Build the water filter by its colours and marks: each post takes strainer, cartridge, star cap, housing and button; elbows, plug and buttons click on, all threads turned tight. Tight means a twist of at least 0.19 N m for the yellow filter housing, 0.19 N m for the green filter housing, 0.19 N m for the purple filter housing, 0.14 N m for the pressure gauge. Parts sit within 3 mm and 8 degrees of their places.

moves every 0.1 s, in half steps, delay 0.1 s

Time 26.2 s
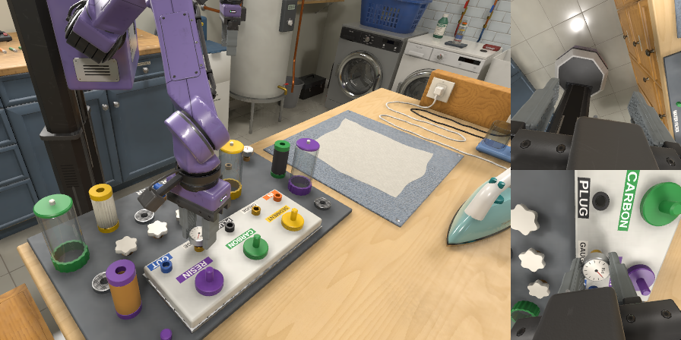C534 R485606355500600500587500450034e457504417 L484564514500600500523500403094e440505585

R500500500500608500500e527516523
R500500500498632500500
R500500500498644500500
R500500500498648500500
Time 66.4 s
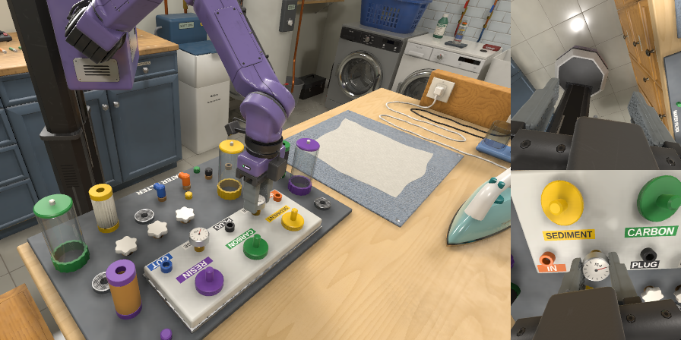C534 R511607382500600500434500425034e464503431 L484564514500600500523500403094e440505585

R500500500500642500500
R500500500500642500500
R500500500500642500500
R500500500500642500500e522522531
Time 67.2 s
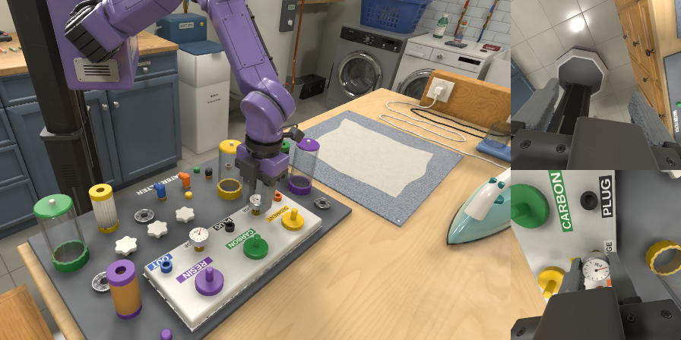C534 R511607382500600500429500570034e471509442 L484564514500600500523500403094e440505585

R500500500500618500500e512518519
R500500500500600500500
R500500500500584500500
R498500500500566500500
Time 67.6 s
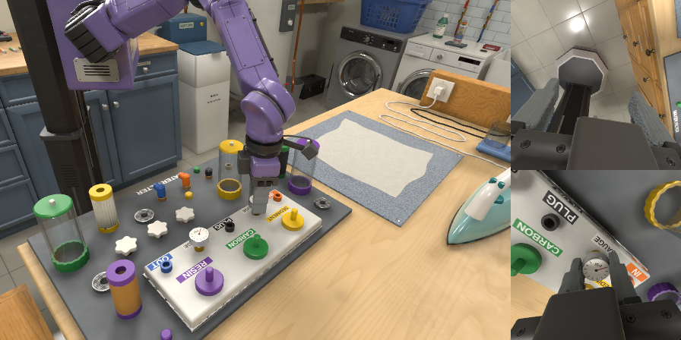C534 R511607382500600500491500600034e473511445 L484564514500600500523500403094e440505585

R498500500500548500500
R498500500500530500500
hold
hold
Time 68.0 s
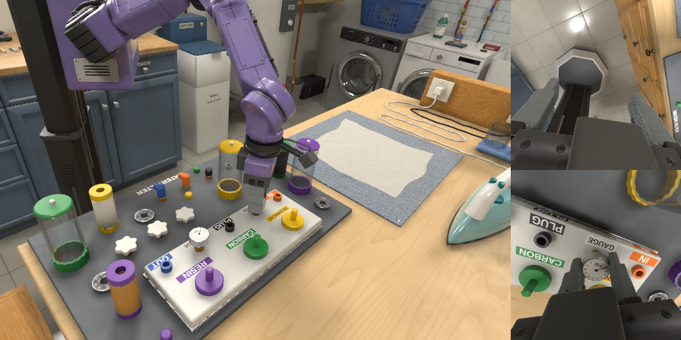C534 R511607382500600500522500598034e473512446 L484564514500600500523500403094e440505585

hold
hold
R500500502500506500511
hold
hold
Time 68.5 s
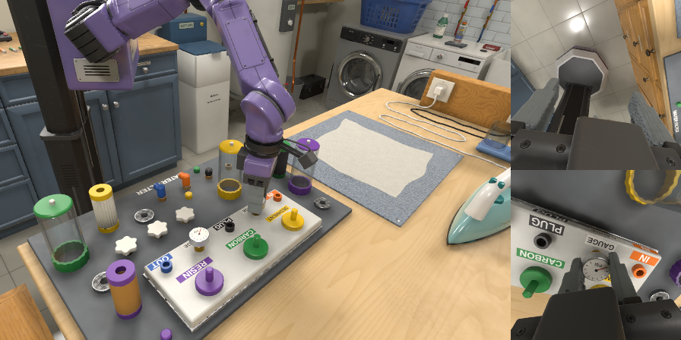C534 R511607382500600500523500597043e473512446 L484564514500600500523500403094e440505585

R500498500
R500490500
R500476500
R492462499500496500500
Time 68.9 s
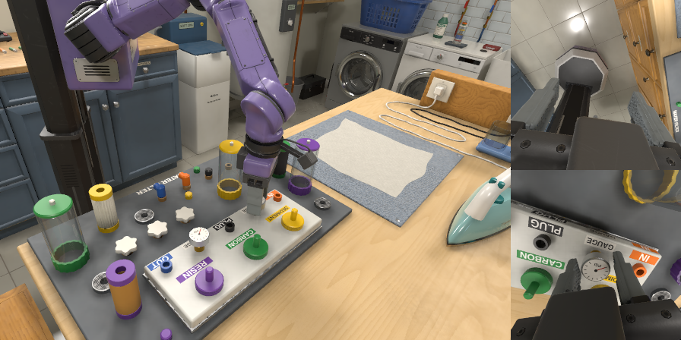C534 R511607382500600500525500597045e473512446 L484564514500600500523500403094e440505585

R477454497500486500500e485474510
R457460493500464500486e481468507
R438474490500432500500e476462501
R426486489500406502500e473458493
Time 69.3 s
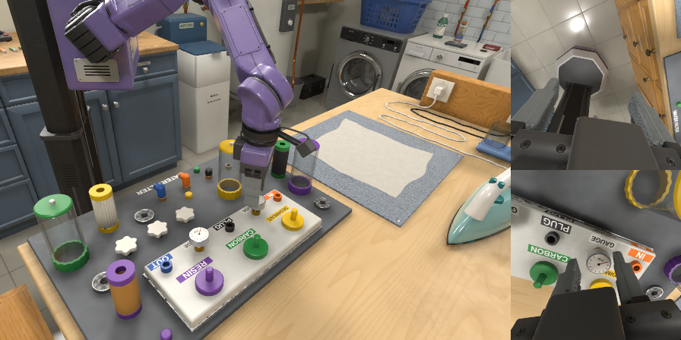C534 R508600381500600500517500598043e471508447 L484564514500600500523500403094e440505585

R420496490500390502500e468458488
R418500492500384502500e466458484
R417502497500382500500e461456483
R416500503500382500500e458454483
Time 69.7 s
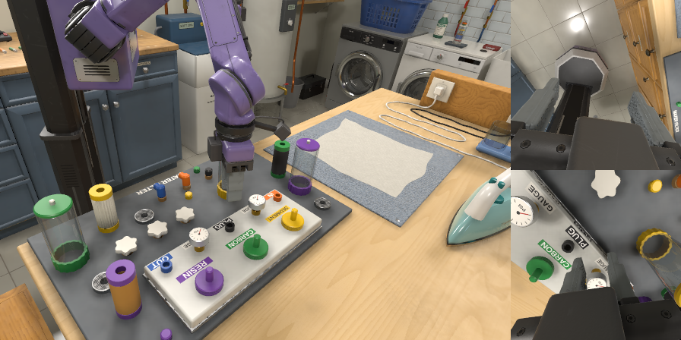C534 R495599379500600500461500592031e466501446 L484564514500600500523500403094e440505585

R416502509500384500500
R417502517500384502500
R420502524500384502500
R423500532500382502500
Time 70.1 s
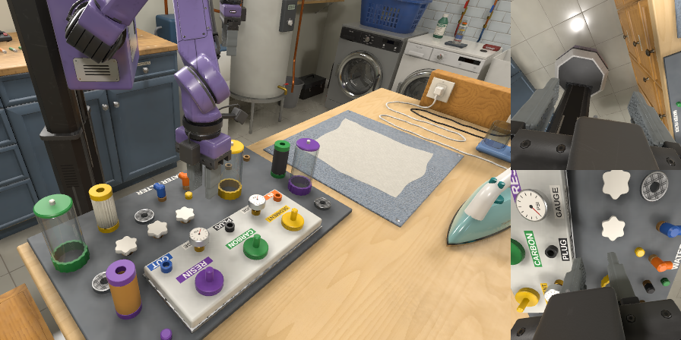C534 R482599380500600500412500548031e458493443 L484564514500600500523500403094e440505585

R428500539500382500500
R431502547500382500500
R432502551500384502500e436464506
R436510553500392502500e458476516
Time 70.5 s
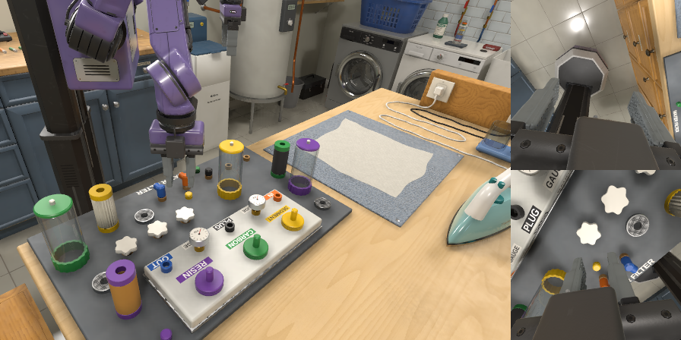C534 R469599386501600500401500483031e447485441 L484564514500600500523500403094e440505585

R442522548500406502500e480488519
R454532538500430502500e497498508
R471534524e512506498
R485528512e515508494
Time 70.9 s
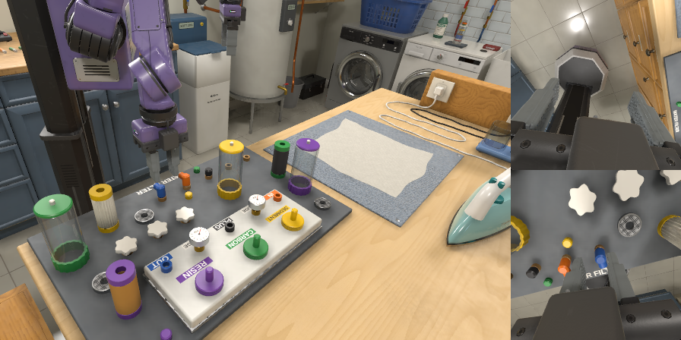C534 R460602394500600500425500433031e441482443 L484564514500600500523500403094e440505585

Re511506495
R498508502500498500500
hold
hold
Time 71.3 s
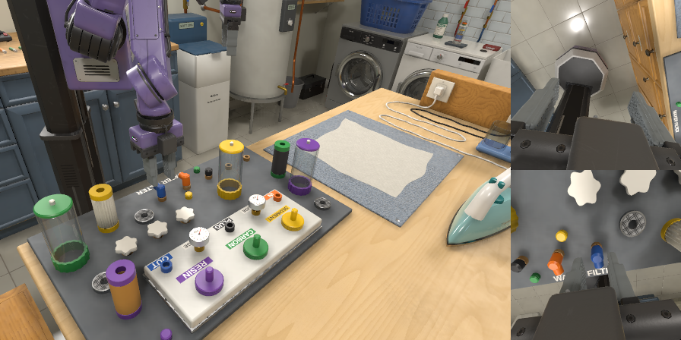C534 R458606396499600500431499428031e443483442 L484564514500600500523500403094e440505585

hold
R498510500495500495500
R498520500493500489500
R496536501493500489500
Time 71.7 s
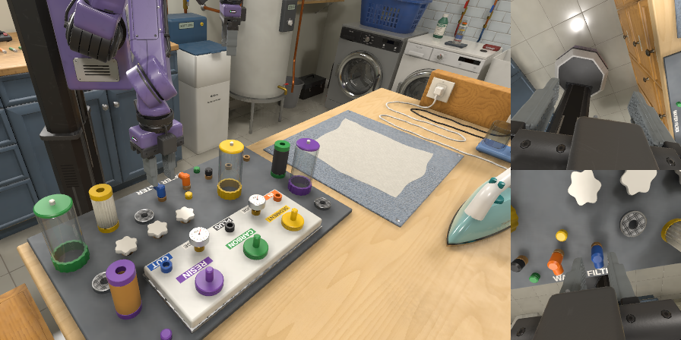C534 R458606396500600499431499428031e443482442 L484564514500600500523500403094e440505585

R498544500
R498544500
R500534500498500500500
hold
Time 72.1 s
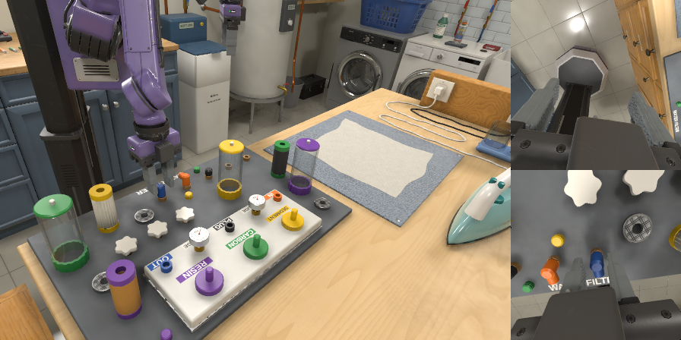C534 R457613396505600496431501428031e441483434 L484564514500600500523500403094e440505585

R500508500498500500469
hold
hold
hold
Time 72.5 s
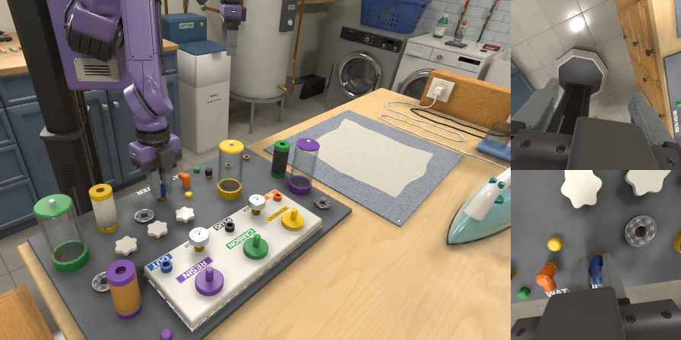C534 R457615396505600495431500428018e442484432 L484564514500600500523500403094e440505585

hold
hold
R500488500
R500474498
R504458485
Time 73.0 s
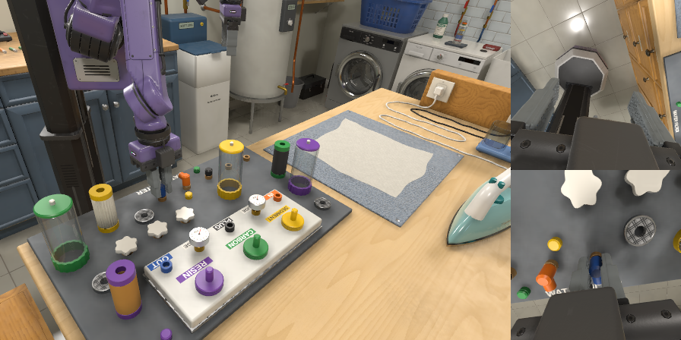C534 R457615396505600495431500428017e442484432 L484564514500600500523500403094e440505585

R510450464e502492534
R521452429502500502500e516506512
R529458397
R536464374504500503500
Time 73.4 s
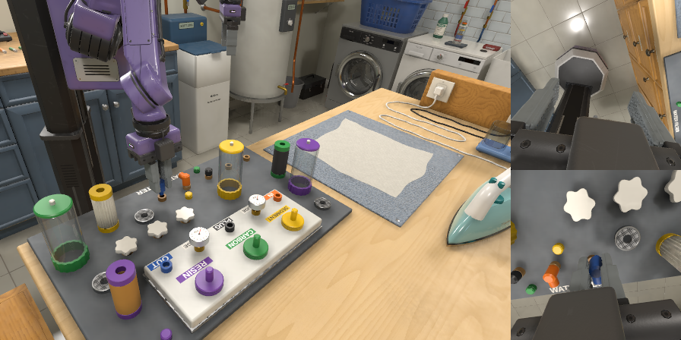C534 R459607389505600496431500428017e442483437 L484564514500600500523500403094e440505585

R539468364502500504500
R541468360503500506500
R539468362502500504500
R537468366502500504500
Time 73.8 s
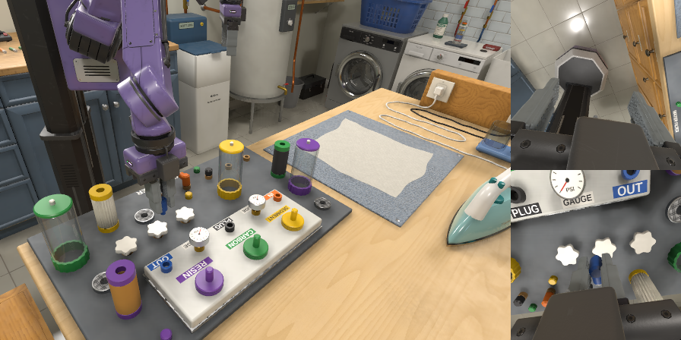C534 R466601366502600499431500428017e446489428 L484564514500600500523500403094e440505585

R534474375
R529490393500500502500
R524508418500500502500
R516522450
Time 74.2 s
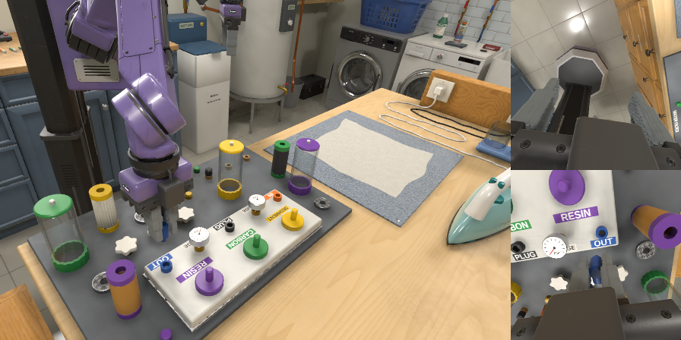C534 R471598346500600500431500428017e449497416 L484564514500600500523500403094e439505585

R509524475e513530478
R503518492
hold
hold
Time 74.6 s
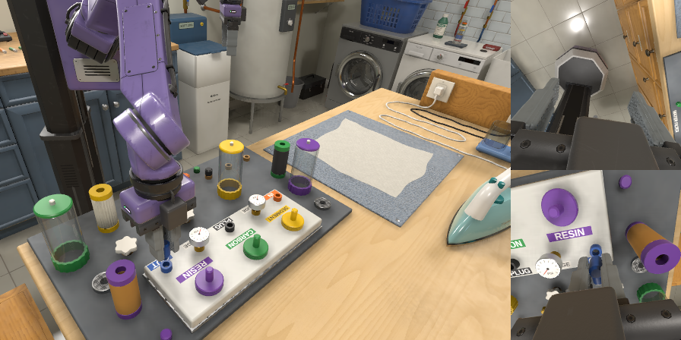C534 R473601342500600500431500428017e450503410 L484564514500600500523500403094e440505585

R500500500
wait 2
R500508500
R500518500
R500528500
